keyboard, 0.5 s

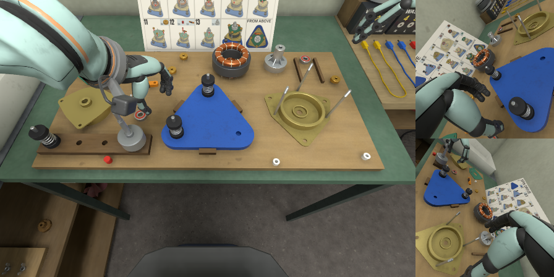R 303 214 295, 0 100 0, -81 0 58, 81, tips 13 -10 103, 18 89 104, 3 90 105. L -99 297 254, 1 100 0, -48 1 -88, 44, tips 13 -11 104, 20 -68 105, 5 -68 105. Base. Head 0 46. Camera 1240, 0 87 49, 100 0 0

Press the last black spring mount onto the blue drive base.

R> a1 L> a108 r14 w17 q7
